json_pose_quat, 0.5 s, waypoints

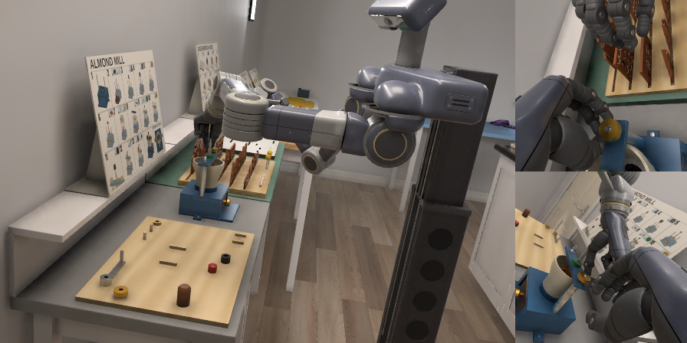R 473 -283 216, 22 48 -85, 31 79 53, 20, tips 15 30 124, 21 64 125, 4 64 125, -12 65 122, -28 67 109. L 523 -173 178, 0 0 -100, -52 85 0, 4, tips 5 -40 120, 25 -63 126, 6 -55 123, -10 -43 56, -22 -42 51. Base. Camera 272 1210 549, 7 -95 -29, -99 -11 13
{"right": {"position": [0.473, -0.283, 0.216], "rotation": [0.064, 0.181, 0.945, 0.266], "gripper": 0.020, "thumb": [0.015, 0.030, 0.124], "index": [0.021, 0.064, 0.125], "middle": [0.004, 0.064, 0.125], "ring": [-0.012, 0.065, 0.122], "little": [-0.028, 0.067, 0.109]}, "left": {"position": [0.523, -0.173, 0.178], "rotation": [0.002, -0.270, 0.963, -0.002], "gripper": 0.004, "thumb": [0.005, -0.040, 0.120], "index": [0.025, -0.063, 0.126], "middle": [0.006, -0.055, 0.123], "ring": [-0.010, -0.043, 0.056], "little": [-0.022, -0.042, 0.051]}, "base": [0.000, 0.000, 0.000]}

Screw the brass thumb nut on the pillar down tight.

{"right": {"position": [0.471, -0.283, 0.216], "rotation": [0.065, 0.181, 0.945, 0.266], "thumb": [0.015, 0.029, 0.124], "middle": [0.004, 0.065, 0.125]}, "left": {"position": [0.516, -0.176, 0.179], "rotation": [-0.002, -0.267, 0.964, -0.001], "gripper": 0.000, "thumb": [0.018, -0.062, 0.111], "index": [0.021, -0.042, 0.118], "middle": [0.006, -0.042, 0.117]}}
